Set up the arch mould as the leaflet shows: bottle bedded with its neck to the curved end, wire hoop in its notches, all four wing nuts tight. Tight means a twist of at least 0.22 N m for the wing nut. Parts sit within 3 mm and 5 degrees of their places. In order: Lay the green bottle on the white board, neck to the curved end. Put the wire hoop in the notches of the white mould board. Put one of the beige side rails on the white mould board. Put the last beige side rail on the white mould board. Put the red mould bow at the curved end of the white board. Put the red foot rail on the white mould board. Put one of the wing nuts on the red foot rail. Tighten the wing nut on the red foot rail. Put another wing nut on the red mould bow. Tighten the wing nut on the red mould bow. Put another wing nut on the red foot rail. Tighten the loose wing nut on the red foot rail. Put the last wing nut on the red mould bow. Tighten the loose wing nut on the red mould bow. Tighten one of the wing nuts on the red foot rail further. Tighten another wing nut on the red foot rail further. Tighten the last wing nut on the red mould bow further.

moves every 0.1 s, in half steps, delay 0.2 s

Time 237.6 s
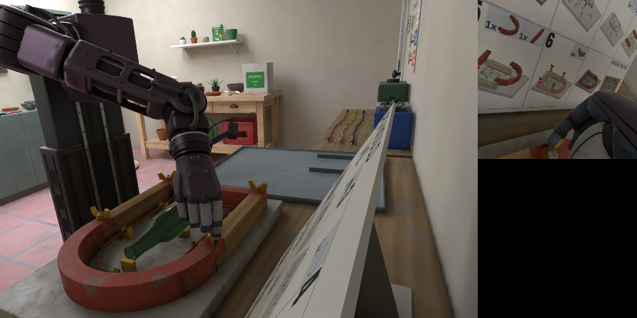C517 R486558355501600500524500403007t503525603i515552605m505537561r492534554l482533549e417485379

R494498504499516502500
R494498504501516503500
R494498504501516503500
R494498504499520502500
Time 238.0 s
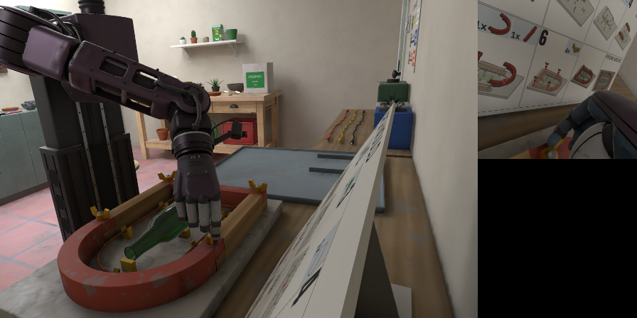C517 R486558355501600500516499401006t502525602i516552605m505537561r492534554l482533549e418485379

R494498504499528502500e527498514
R494498504501536503500
R498498504500498500500
hold
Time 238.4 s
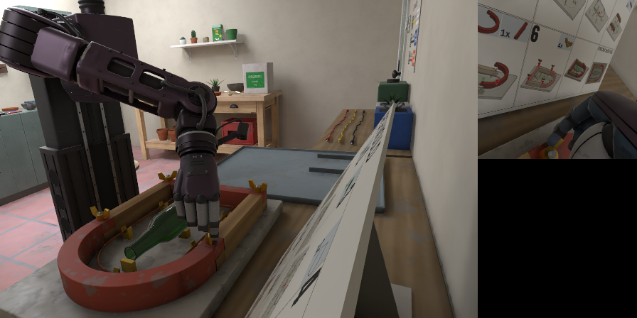C517 R486558355501600500502500400006t502525602i516552605m505537561r492534554l482533549e422485382

hold
hold
hold
R498496504499492502500t509498502
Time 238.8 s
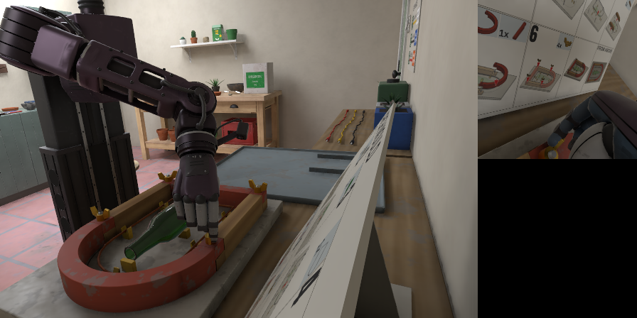C517 R486558355502600500507500400007t503525603i515552605m505537561r492534554l482533549e421485381

R498496504499480502500t509495502i498507501m500500501
R498496504499460502500t508487502i498515501r500500501l500500501
R498492504500448500500t506480501i498521500
R498480504498448499500t506481501i498520500m500500501
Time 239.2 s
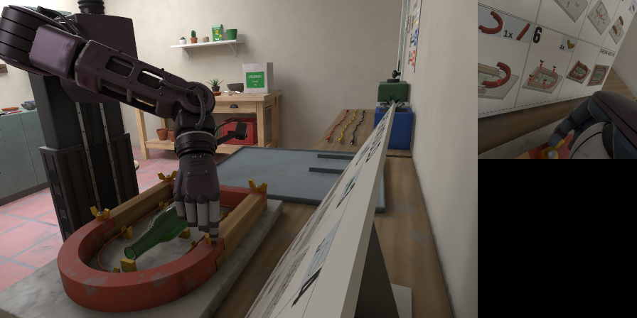C517 R486557355501600499513499401008t504524603i515553605m505537561r492534554l482533549e419485380

R495466506498460499500t505486500i499512499
R478448514500478500500t503495500i500504500
R459432523
R432420535502498501500t500501500
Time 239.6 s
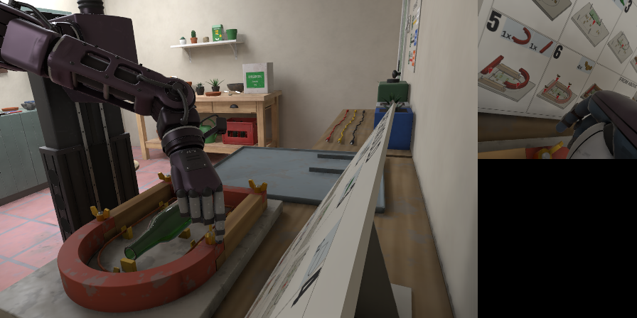C517 R485553356501600499545498411041t512503605i512576605m505537562r492534555l482533550e410481375

R412416544501498503500e411448482
R407424546
R418434542
R440454530
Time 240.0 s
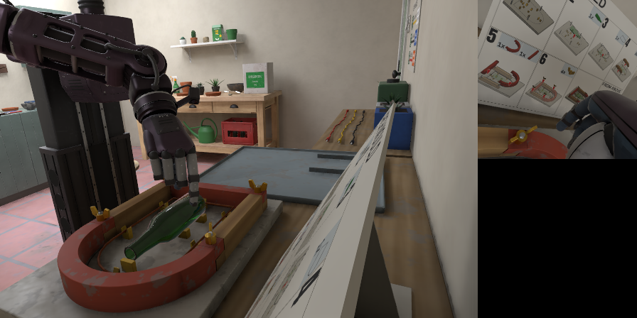C517 R472538362501600499547499412041t513503605i513576606m505537563r492534555l482533550e394472372

R462470520501500503500
R482484512
hold
hold
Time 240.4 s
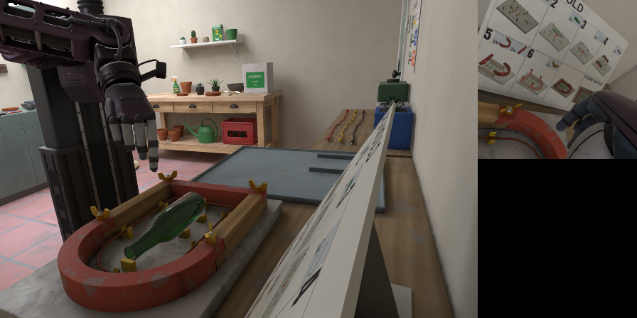C517 R461530367501600499548499412040t513503605i513576606m505537563r492534555l482533550e385470371

hold
hold
hold
hold
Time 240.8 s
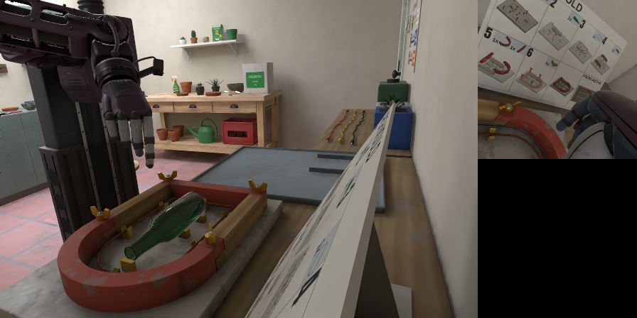C517 R461530367500600500548500412040t513503605i513576606m505537563r492534555l482533550e385470371

hold
hold
hold
hold
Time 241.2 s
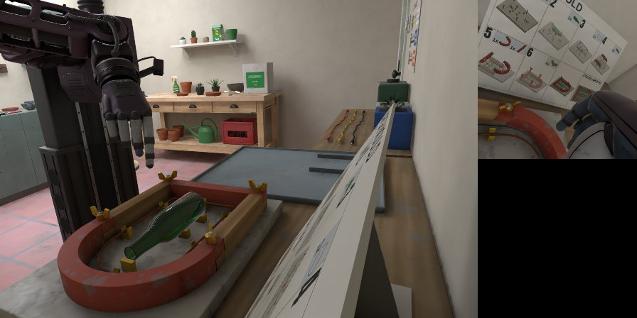C517 R461530367500600500548500412040t513503605i513576606m505537563r492534555l482533550e385470371

hold
hold
hold
hold
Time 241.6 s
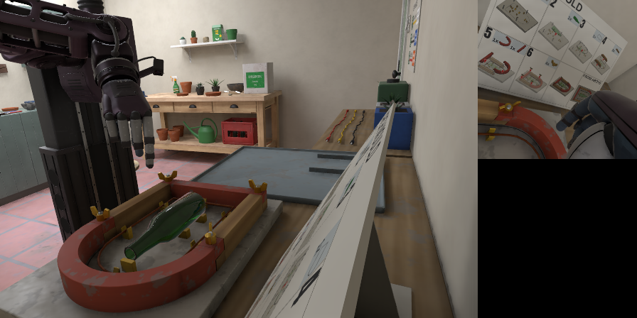C517 R461530367500600500548500412040t513503605i513576606m505537563r492534555l482533550e385470371

done
